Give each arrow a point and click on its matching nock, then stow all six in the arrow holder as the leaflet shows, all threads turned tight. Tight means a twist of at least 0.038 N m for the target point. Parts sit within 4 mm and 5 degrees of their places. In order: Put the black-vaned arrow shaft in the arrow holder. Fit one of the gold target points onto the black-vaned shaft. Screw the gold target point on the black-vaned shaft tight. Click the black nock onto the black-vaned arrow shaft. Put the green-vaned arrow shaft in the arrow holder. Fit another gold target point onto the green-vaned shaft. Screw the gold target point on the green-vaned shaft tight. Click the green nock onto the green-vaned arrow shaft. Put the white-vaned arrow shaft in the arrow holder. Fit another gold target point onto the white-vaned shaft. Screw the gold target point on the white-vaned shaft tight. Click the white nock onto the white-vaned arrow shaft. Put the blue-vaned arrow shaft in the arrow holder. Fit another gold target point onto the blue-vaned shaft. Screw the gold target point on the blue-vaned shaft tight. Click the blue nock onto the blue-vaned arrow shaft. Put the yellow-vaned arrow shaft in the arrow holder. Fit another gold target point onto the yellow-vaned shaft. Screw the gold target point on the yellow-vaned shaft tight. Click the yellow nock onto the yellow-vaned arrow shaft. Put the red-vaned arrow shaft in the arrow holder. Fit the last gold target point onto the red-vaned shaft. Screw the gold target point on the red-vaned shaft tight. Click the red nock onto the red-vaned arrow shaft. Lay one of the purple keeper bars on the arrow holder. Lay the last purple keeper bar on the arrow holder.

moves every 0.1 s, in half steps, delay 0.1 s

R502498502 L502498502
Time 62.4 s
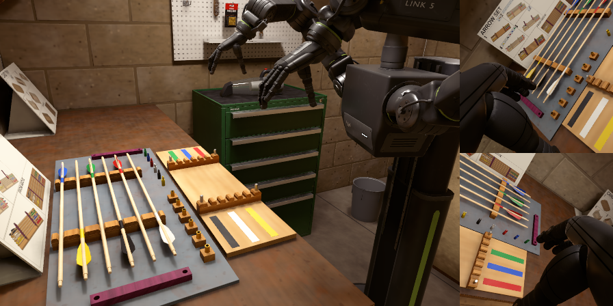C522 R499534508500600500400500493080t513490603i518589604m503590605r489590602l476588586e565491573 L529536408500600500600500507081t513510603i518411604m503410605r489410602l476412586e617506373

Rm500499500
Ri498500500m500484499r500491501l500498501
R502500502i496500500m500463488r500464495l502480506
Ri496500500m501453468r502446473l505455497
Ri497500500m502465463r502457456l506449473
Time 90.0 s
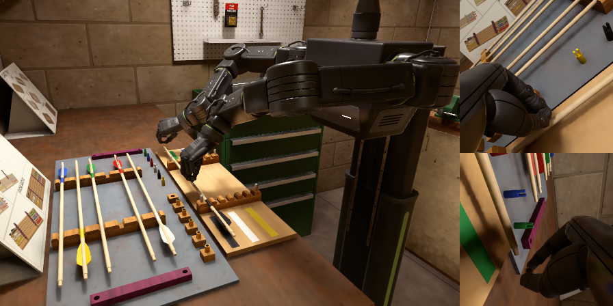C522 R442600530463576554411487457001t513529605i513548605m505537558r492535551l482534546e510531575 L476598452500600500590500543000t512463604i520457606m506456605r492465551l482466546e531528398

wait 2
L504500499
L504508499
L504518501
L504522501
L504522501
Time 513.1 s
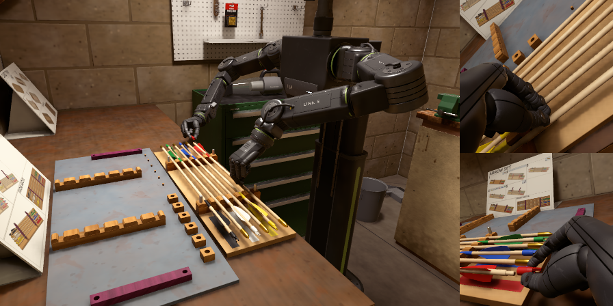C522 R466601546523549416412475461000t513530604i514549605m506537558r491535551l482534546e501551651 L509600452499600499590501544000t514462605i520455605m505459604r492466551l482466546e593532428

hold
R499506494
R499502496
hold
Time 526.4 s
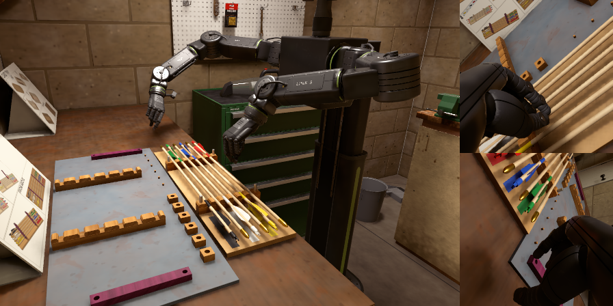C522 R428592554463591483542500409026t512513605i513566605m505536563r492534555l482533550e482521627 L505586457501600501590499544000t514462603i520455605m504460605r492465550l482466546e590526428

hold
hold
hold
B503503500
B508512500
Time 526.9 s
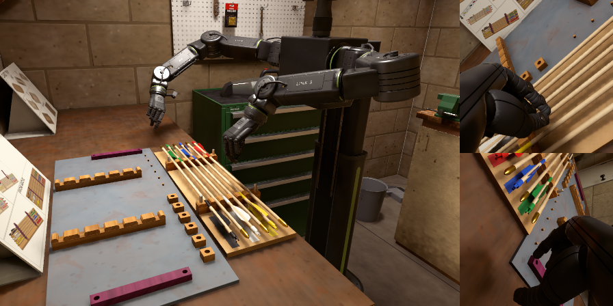C522 R428592554463591483542500409026t512513605i513566605m505536563r492534555l482533550e482521628 L505586457501600501590499544000t514462603i520455605m504460605r492465550l482466546e590526428

B516522500
Lm501501499 B524532500
L502504487502500500500 B530541500
B534548500
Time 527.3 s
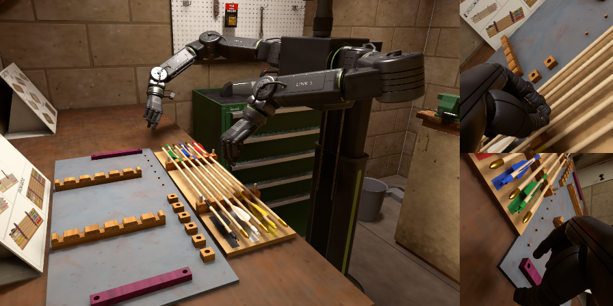C522 R426592545463591482542500409026t512513605i513566605m505536563r492534555l482533550e480521617 L503585448501600501590499544000t514462603i520455605m504460605r492465550l482466546e588526418

B537551500
L505498503 B538552500
Lm499500500 B538551500
B536549500
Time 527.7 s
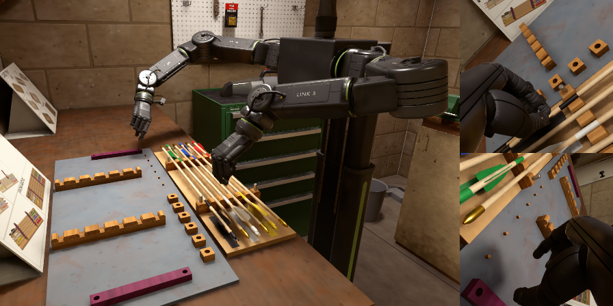C522 R422592518463591483542500409026t512513605i513566605m505536563r492534555l482533550e475521592 L498586421501600501590499544000t514462604i520455605m505460605r492465550l482466546e583526392

B532543500
B526536500
B519527500
B511516500
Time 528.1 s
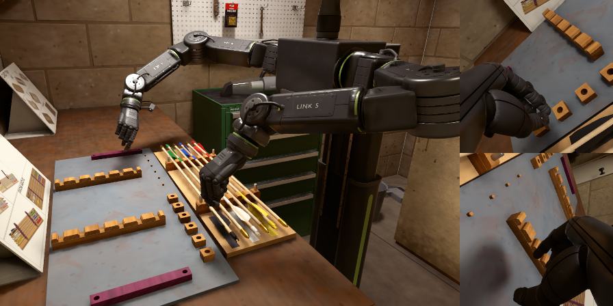C522 R418592497463591483542500409026t512513605i513566605m505536563r492534555l482533550e471521569 L494587400501600502590499544000t514462603i520455605m504459605r492465550l482466546e579526369

hold
hold
hold
hold
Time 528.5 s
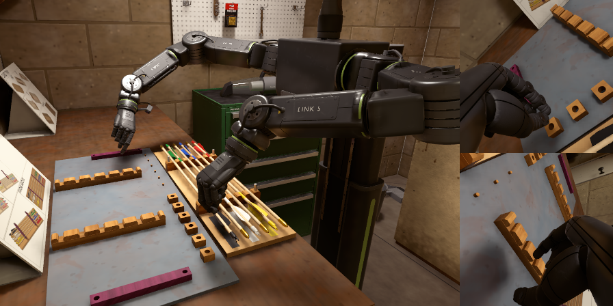C522 R417592491463591483542500409026t512513605i513566605m505536563r492534555l482533550e471521565 L493586394501600501590499544000t513462603i520455605m504459605r492465550l482466546e578526365

hold
hold
hold
hold
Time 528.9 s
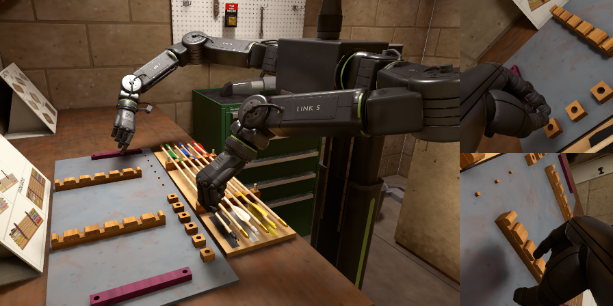C522 R417592491463591483542500409026t512513605i513566605m505536563r492534555l482533550e470521564 L493586394501600501590499544000t513462603i520455605m504459605r492465550l482466546e578526365

hold
hold
hold
R483498538 L502498500
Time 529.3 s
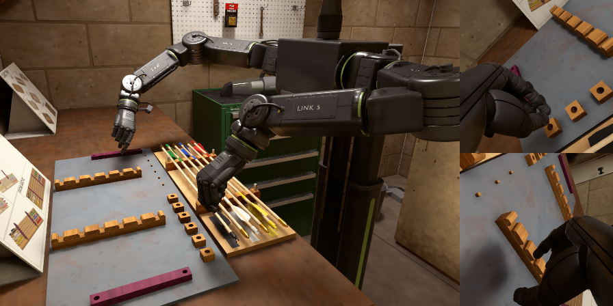C522 R417592491463591483542500409026t512513605i513566605m505536563r492534555l482533550e471521565 L493586394501600501590499544000t513462603i520455605m504459605r492465550l482466546e578526365

R465498576 L500496500
R451498609 L500492500498500500500
R447500618
R445500618 L500492500
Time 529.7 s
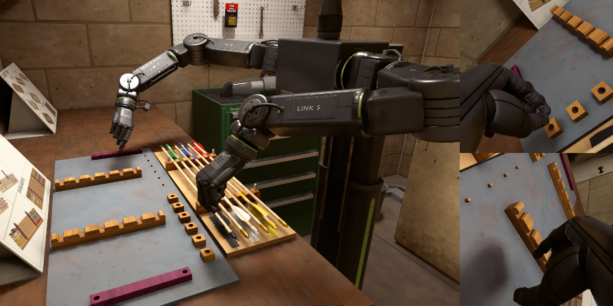C522 R412592500463591483542500409026t512513605i513566605m505536563r492534555l482533550e472523568 L493586394501600501590499544000t513462603i520455605m504459605r492465550l482466546e578526365

R447500610 L500494498498502502500
R464498578 L500494498
R482498542
hold
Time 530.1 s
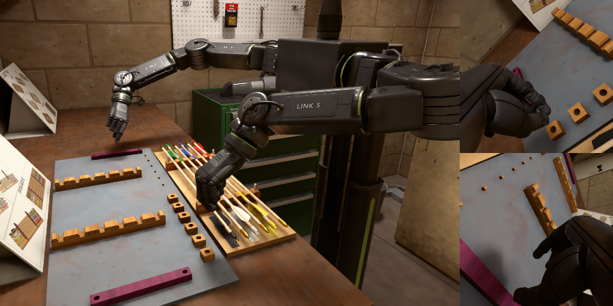C522 R404592517463591482542499409026t512513605i513566605m505536563r492534555l482533550e473527570 L493585393500600500590500543000t513462603i520455605m504459605r492465550l482466546e578526365

hold
hold
R502526500
R502552500
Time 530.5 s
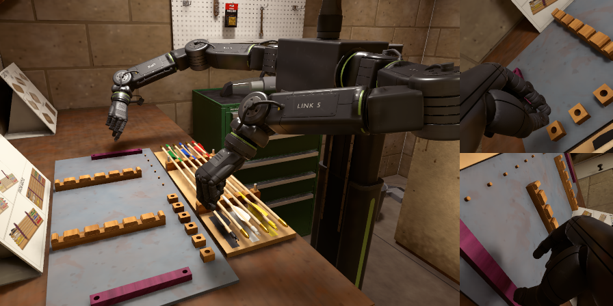C522 R402592520463591483542500409026t512513605i513566605m505536563r492534555l482533550e473527570 L493585393500600500590500543000t513462603i520455605m504459605r492465550l482466546e578526365

R504568501502500500500
R504562499
R504554499
R504544501
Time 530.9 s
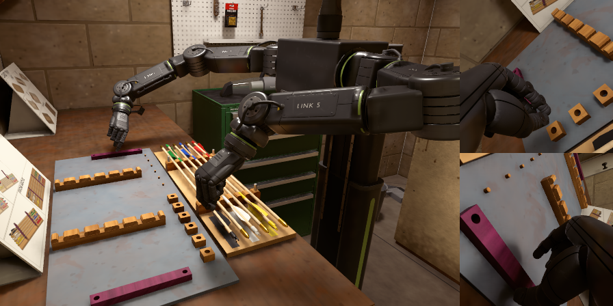C522 R402601520464592483542500409026t512513605i513566605m505536563r492534555l482533550e471532567 L493585393500600500590500543000t513462603i520455605m504459605r492465550l482466546e578526365

R502528502
hold
R502502500
hold
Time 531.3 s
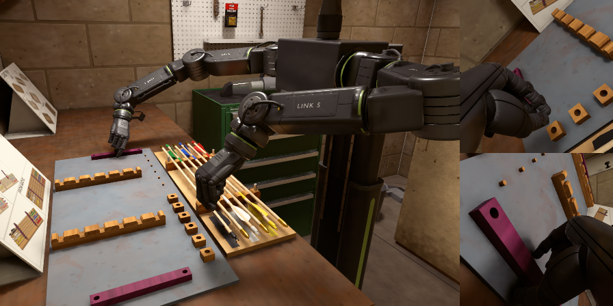C522 R402607520463592483542500409026t512513605i513566605m505536563r492534555l482533550e471536565 L493585393500600500590500543000t513462603i520455605m504459605r492465550l482466546e578526365

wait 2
Rt500504500i500497500
Rt500506500i500495500
hold
Rt500505500i500495500
Rt500505500i500496500
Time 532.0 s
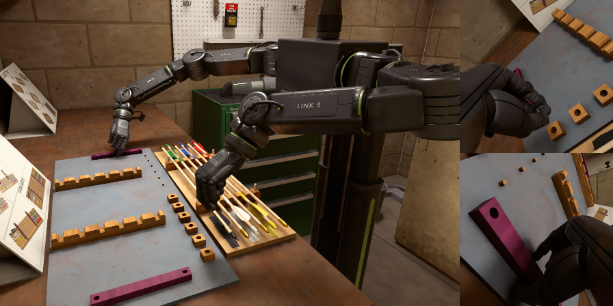C522 R402607520463592483542500409019t512517605i513562605m505536563r492534555l482533550e471536565 L493585393500600500590500543000t513462603i520455605m504459605r492465550l482466546e578526365

Rt500505500i500496500
Rt500505500i500495500
Rt500505500
Rt500506500i500495500
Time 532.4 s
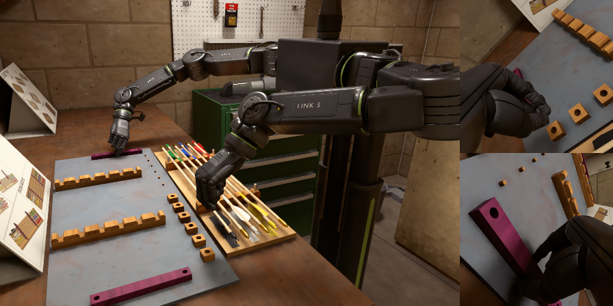C522 R402607520463592483542500409012t512522605i513558605m505536563r492534555l482533550e471536565 L493585393500600500590500543000t513462603i520455605m504459605r492465550l482466546e578526365

Rt500504499i500497499
Rt501510497i501491497m500500498r500500498l500500498
Rt502516494i503485495m500500497
R504494499t502517494i503484495r500500497
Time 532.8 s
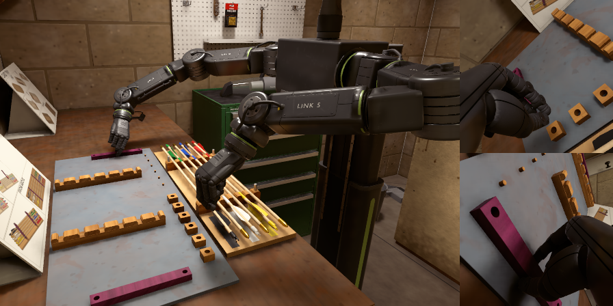C522 R402607520463592484542500409008t512525605i513555605m505536562r492534554l482533549e471536566 L493585393500600500590500543000t513462603i520455605m504459605r492465550l482466546e578526365

R504476499i503483495m500500497l501500498
R508452499m500500497r499500498
R523424494r499500498l501500498e513446534
R544410486i501483494m500500497r500500498l500500498
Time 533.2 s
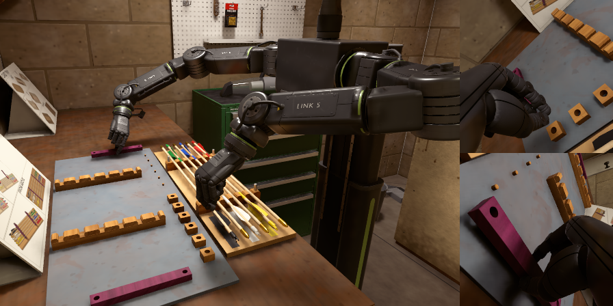C522 R402604520463592484542501409007t513526604i514555605m505537558r492534552l483533547e471534567 L493585393500600500590500543000t513462603i520455605m504459605r492465550l482466546e578526365

R569418477
R592434468m500500497r500500498l500500498e544460569
R609460463e548486570
R619478459e547502564
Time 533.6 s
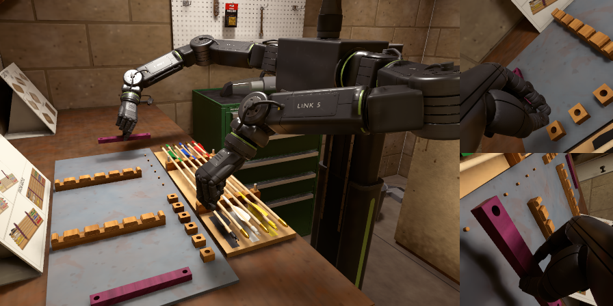C522 R414590516463591484542501409007t513526604i513555605m505537555r492534550l482533545e477524577 L493585393500600500590500543000t513462603i520455605m504459605r492465550l482466546e578526365

R624490456m500501499r500501498l500501499
R626494456
R628496455e534510538
R628496455e531516533 Lm501501499
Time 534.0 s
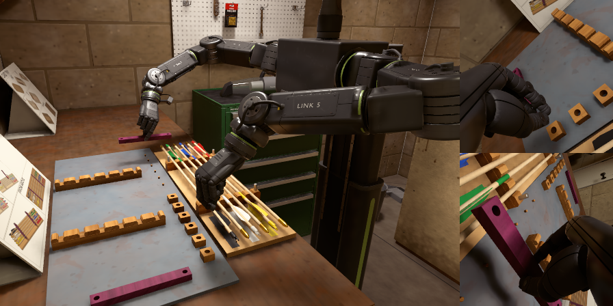C522 R431589510462591484542501409008t513526604i513555605m505537553r492535548l482534544e485524587 L493585393500600500590500543000t513462603i520455605m504459605r492465550l482466546e578526365

R628498455500498498500
R626496456
R626498456 Lm500501500
R622500457498498498500
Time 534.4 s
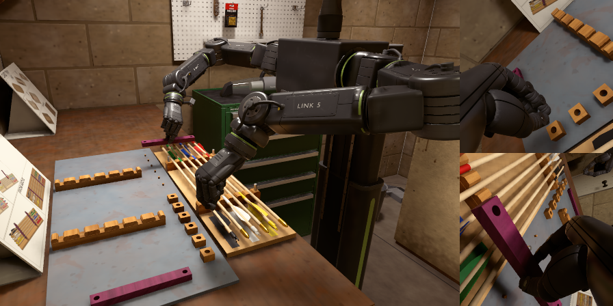C522 R452588503463591484542501409008t513526604i513555605m505537553r492535548l482534544e489526592 L493585393500600500590500543000t514462603i520455605m505459604r492465550l482466546e578526365

R603512464e496514499
R576526473
R544524486
R521514494500498500500 Lm499500500
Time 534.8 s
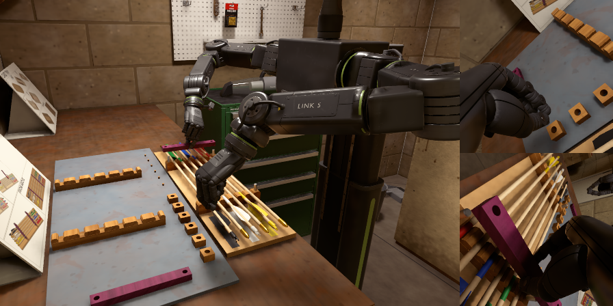C522 R470591496463591483542501409008t513526604i513555605m505537553r492535548l482534544e490527593 L493585393500600500590500543000t514462603i520455605m505459605r492465550l482466546e578526365

R508504499
hold
hold
hold
R499504506500496498500
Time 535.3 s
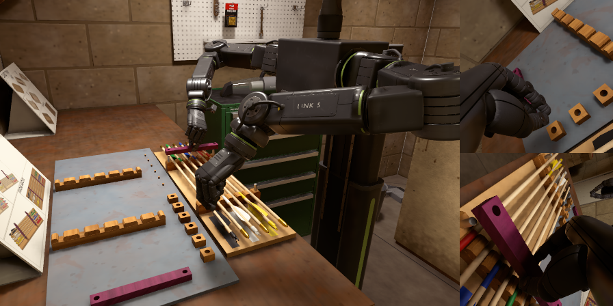C522 R471592496463591483543501410008t513526604i513555605m505537553r492535548l482534544e489528592 L493585393500600500590500543000t513462603i520455605m504459605r492465550l482466546e578526365

R496508511497492496500
R498508511
R499504506
hold
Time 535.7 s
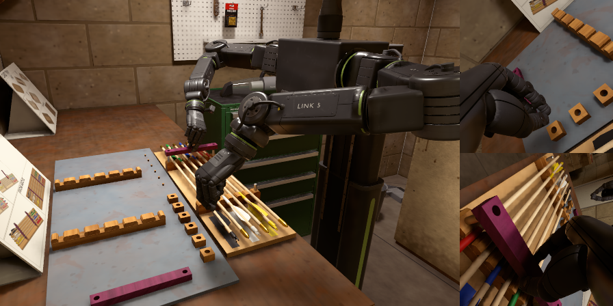C522 R471593497465592482545500411008t513526604i513555605m505537553r492535548l482534544e490528593 L493585393500600500590500543000t513462603i520455605m504459605r492465550l482466546e578526365

hold
hold
R502506500500500502500
R502512502
R502516502
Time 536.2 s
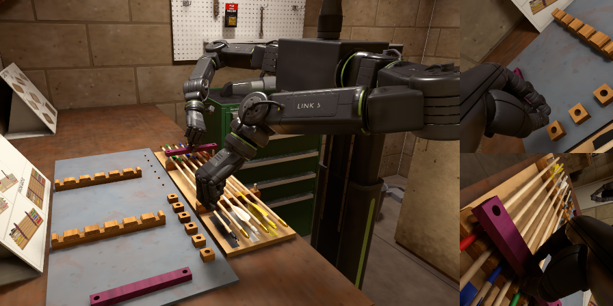C522 R471593497465592481546499411008t513526604i513555605m505537553r492535548l482534544e490528593 L493585393500600500590500543000t513462603i520455605m504459605r492465550l482466546e578526365

R502518502 Lm500501499
R502520500
R502522500
R502516500
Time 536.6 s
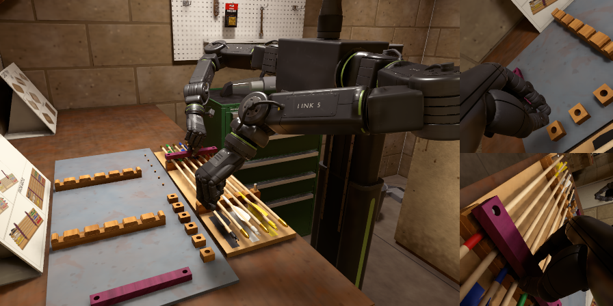C522 R471596497465592481546499411008t513526604i513555605m505537553r492535548l482534544e489529592 L493585393500600500590500543000t513462603i520455605m504459605r492465550l482466546e578526365

hold
Rt501516495m500500499r500501499l500501499
hold
hold
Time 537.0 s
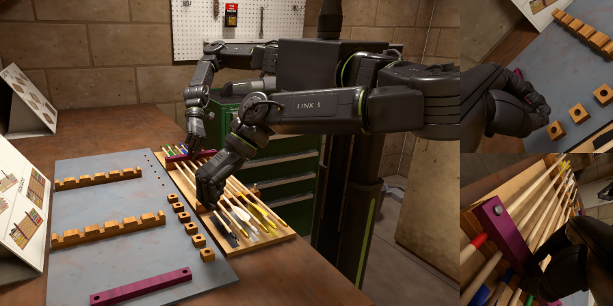C522 R471599497465592481546499411008t512526604i513555605m505537552r492536547l482535543e488529592 L493585393500600500590500543000t513462603i520455605m504459604r492465550l482466546e578526365

Rt500508498i501491498
Rt501500500i500499500m500500501r500499501l500499501 Lm501501500
Rt500499500i500501500
Rt500499500i500501500
Rt500498500i500502500
Rt500497500i500502500
Rt500492500i500507500m500499503r500500502l500500501
Rt500494500i500505500m500499506r500499505l500500503
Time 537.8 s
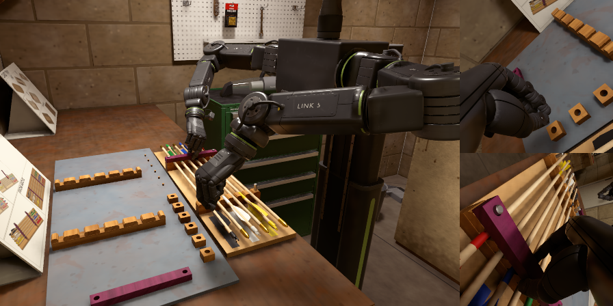C522 R471599497465592481546499411013t512522605i512558606m505537553r492535548l481534543e488530592 L493585393500600500590500543000t514462603i520455605m505459605r492465550l482466546e578526365

Rm500499506 Lm499500500
Rm500500505l501499504
Rm500500503r500500503l501499503
Rm500500502l501499503
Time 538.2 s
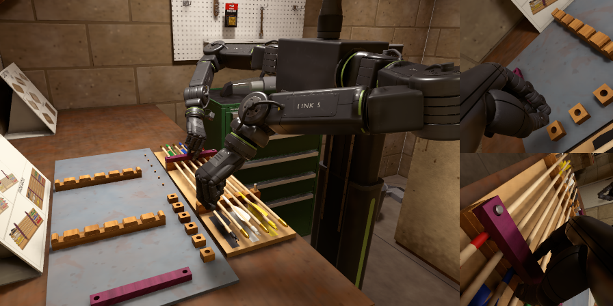C522 R471599497465592481546500411020t512517605i512563606m505536560r492534552l482534547e488530592 L493585393500600500590500543000t514462603i520455605m504459605r492465550l482466546e578526365

R502488502 L500500498496504503500t499500500i499500500m500498500r500501501l500501501
R502470502r500500501l500500501 L494502491492512510500t499511501i501492501m501489501r500500502l500500501
R500458500498500498500 L489504486487520517500t499522501i501484501m500480501r500500502l500500502
R500460500493502497500 L486504482485524519500t499524501i500481500m500479501r500500502l500500502
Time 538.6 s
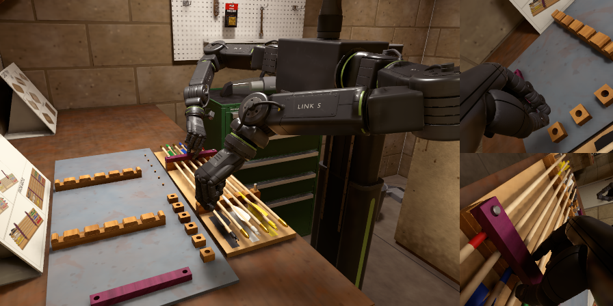C522 R471597497465592481546500411020t512516605i512563606m505536562r492534555l482533550e489529592 L492585393498600498591502541000t513464604i520453605m504456605r492465551l482466546e579526365

R494468499488508490500 L486504482484526521500t500517500m500485500
R488478500478514482500 L486504480484526521500r500500502l500500501
R482486499471518477500 L486506480484528521500l500500501
R478490500469520475500 L486506480483528519500t500501500m501500499
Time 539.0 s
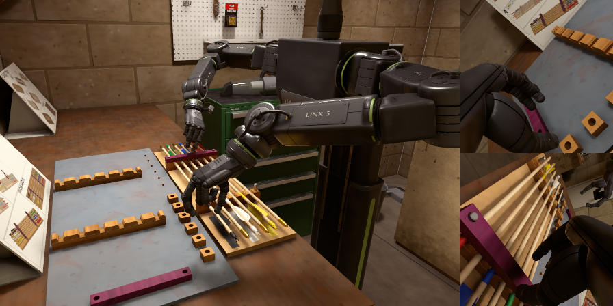C522 R470592497467592478544494410020t512516605i512563606m505536562r492533555l482533550e492529594 L489585390488599491595514529038t512486605i520435606m504435606r492465553l482466548e582528364

R478492500469522477500 L486506480484526521500t500499500r500501501
R478494500471522477500 L486506480484526521500t500499500
R480494500474524479500 L486504480484526521500r500501501l501501501
R482496499476528478500 L484504481484526521500
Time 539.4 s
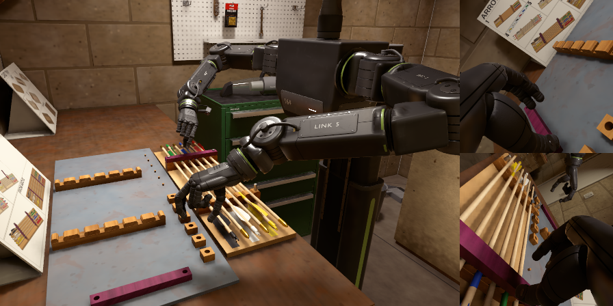C522 R466590496478590464530471409020t512516605i512563606m505536562r492533555l482533550e494531596 L486587386473595484595529509040t513487604i520434605m505435605r492466555l481466549e586531364

R482496499480530479500 L484504481483526519500
R482494499482532481500 L486506480485528517500
R482494499484534483500 L486506480484528513500
R482494499486536482500 L486506478486528511500
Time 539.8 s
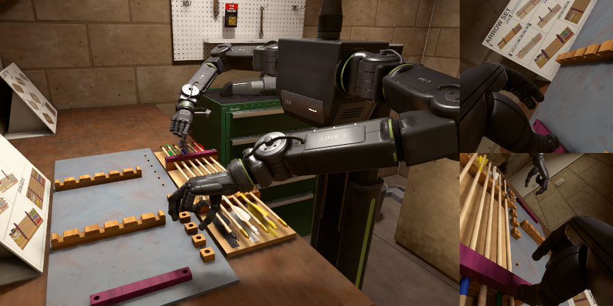C522 R463589496482588456510457410020t512516605i512563606m505536562r492533555l482533550e496532597 L482587382460589481591539491040t513487604i520434605m506435605r492466556l482467550e588533364

R483494497491538483500 L484504479485528509500
R483494497493540483500 L484504479485528507500
R483492495493540485500 L484504479485530505500
R483490495495540485500 L484504479486530501500
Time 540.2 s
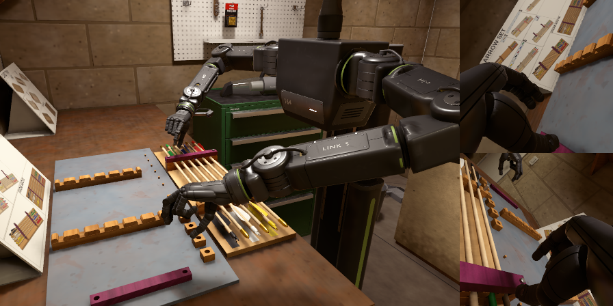C522 R459589495481587454486451414020t512516605i512563606m505536562r492533555l482533550e496532598 L479588379452585481586543473040t513487604i520434605m506435605r492466556l482467550e588533364

R483492497499540486500 L482504479486530499500
R483492497502542487500 L482502479485530495500
R484494499506542487500 L482504479486528492500
R483494497506540487500e476482478 L481502477486528488500
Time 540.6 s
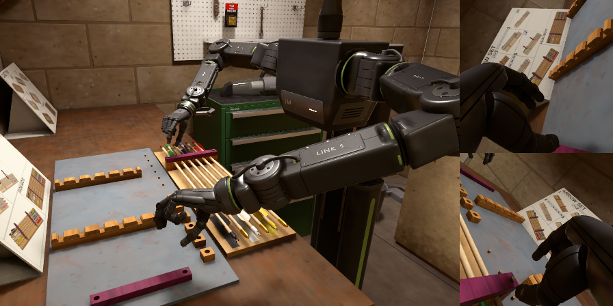C522 R456587494479588457462452421020t512516605i512563606m505536562r492533555l482533550e493527596 L476589375449584483580539455040t513487604i520434605m506435605r492466556l482467550e583529364

R483494497510540486500e473486475 L481502477485530487500
R483494495512538486500e470486473 L481500477483530485500e437458514
R483492495513536483500e467480466 L481500477483530485500
R483492495515534483500e467482466 L482502479483530485500
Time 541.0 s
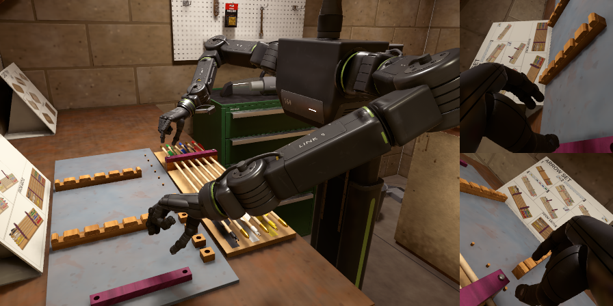C522 R453587494477591466441459430020t512516605i512563606m505536562r492533555l482533550e489524592 L472590371451586484573530438040t513487604i520434605m506435605r492466556l482467550e574521366

R483492495517532481500e464478460 L482502479485530485500e444488519
R481492495521530480500e463476456 L482502481485530485500e446502516
R481492495522530477500e462474452 L480502481485530485500e446508518
R480492494524528475500e464476450 L480504481483530485500e446514518
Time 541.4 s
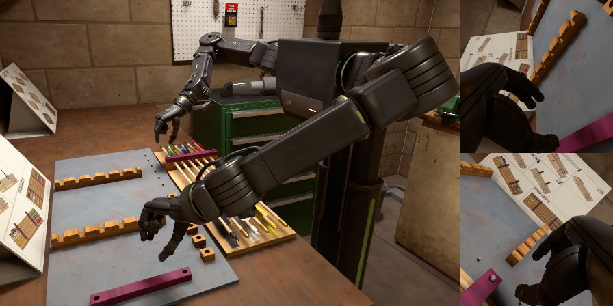C522 R449586493482596479425473440020t512516605i512563606m505536562r492533555l482533550e484521586 L469591368456588484562518424040t513487604i520434605m506435605r492466556l482467550e565519368

R480492494524528475500e464480448 L480504479483530485500e447520522
R480494494524526475500m500500501e465482445 L482504479483528485500e441526521
R485494495521522480500e471488455 L484502483487524486500e451524523
hold
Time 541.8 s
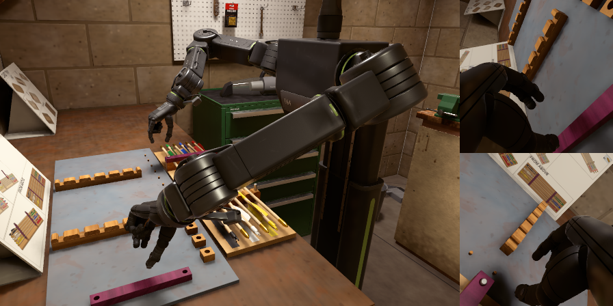C522 R446585493494600494413492451020t512516605i512563606m505536562r492533555l482533550e478517578 L466592364461591483549505413040t513487604i520434605m506435605r492466556l482467550e556521371

hold
hold
R502496502500500500500
hold
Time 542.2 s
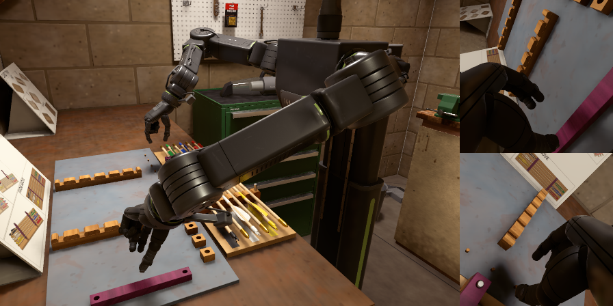C522 R445585493499600500410500456020t512516605i512563606m505536562r492533555l482533550e476517575 L464592363464592483543500410040t513487604i520434605m506435605r492466556l482467550e552523373

hold
L502528502498502500500
L502554502e488546502
L502568502
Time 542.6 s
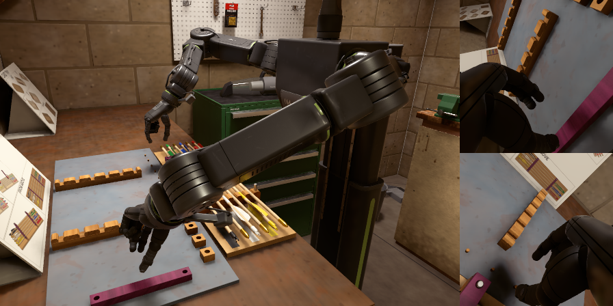C522 R445584493500600500410500456020t512516605i512563606m505536562r492533555l482533550e476516575 L464593363464592483543500410040t513487604i520434605m506435605r492466556l482467550e552524373

L502564500
L502554502
L502544502
R502500502 L502528502
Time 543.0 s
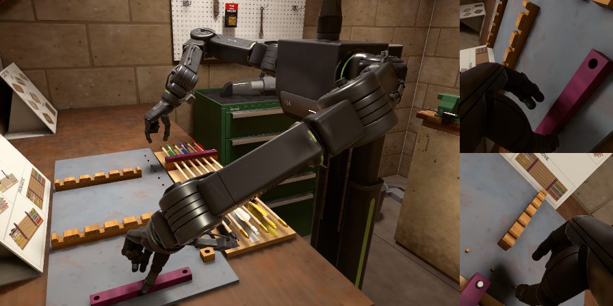C522 R445584492500600500410500456020t512516605i512563606m505536562r492533555l482533550e476517575 L464603362463591483543500410040t513487604i520434605m506435605r492466556l482467550e550532374

hold
hold
hold
hold
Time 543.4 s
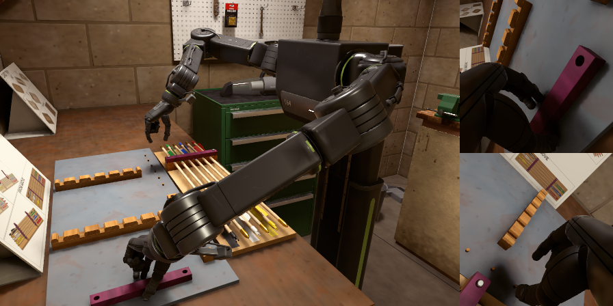C522 R445584493500600500410500456020t512516605i512563606m505536562r492533555l482533550e476517575 L464607363463591483543500410040t513487604i519434605m506435605r492466556l482467550e549534374

L502506500i501500500
L502506498
hold
L502506498t500497500i501502500m500502500
Lt500495500i500504500m500505500
hold
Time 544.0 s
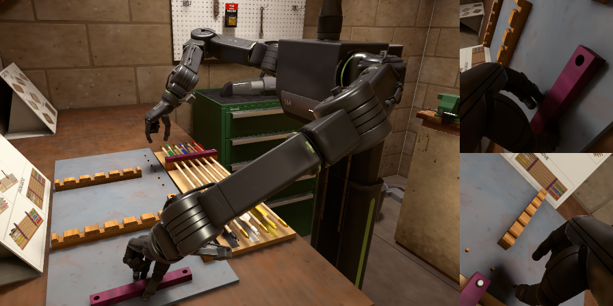C522 R445585493500600500410500456020t512516605i512563606m505536562r492533555l482533550e476517575 L464607363463591483543500410039t513487604i520434605m506435605r492466556l482467550e549535375

Lt500496500i500504500m500504500
Lt500496500i500504500m500504500
Lt500496500m500504500
Lt500496500i501500500m500504500
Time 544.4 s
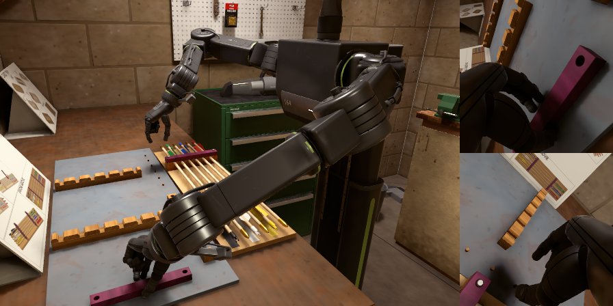C522 R445585493500600500410500456020t512516605i512563606m505536562r492533555l482533550e476517575 L464607363463591483542501409031t513481604i519435605m505441605r492466556l482467550e549535375

Lt500496500m500504500
Lt500496500m500504500
L502506498t500496500i500500501m500504500
Lt500496499i500503500m500502499
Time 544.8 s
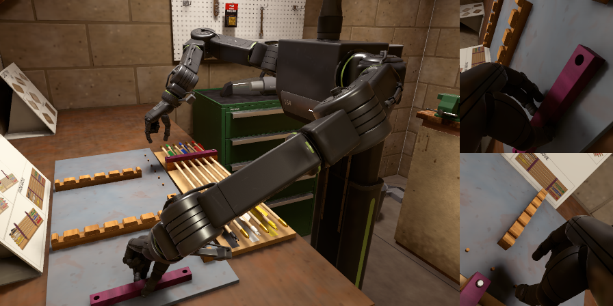C522 R445585493500600500410500456020t512516605i512563606m505536562r492533555l482533550e476517575 L464607363463591483542501409025t513477605i520434605m506445605r492466556l482467550e549535375

Lt501490497i500506500m499505498r500500498l500500498
L502502498t501485495i500509499m499507497
L502484498r500500497l501500498
L504460499i500508499m500510496l501500498
L511430516t499491497i500501500m500511496r500500498
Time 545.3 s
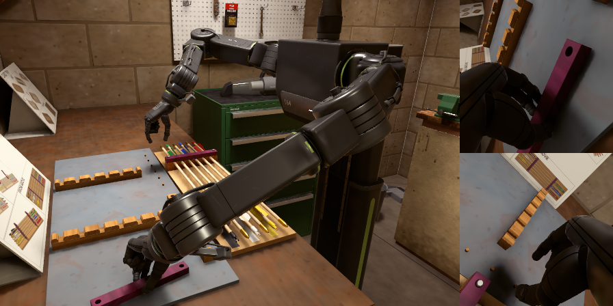C522 R445585493500600500410500456020t512516605i512563606m505536562r492533555l482533550e476517575 L464607363463591483542500409020t514473604i519438605m505444605r492467554l482467548e549535375

L523412536t498493498i500499500m500510496r500500498l500500498
L534414563r500500498l500500498e554430475
L544430581t498491498i500502500r500500498e563444476
L549456597t498489497i500503500r500500498l500499498e563458480
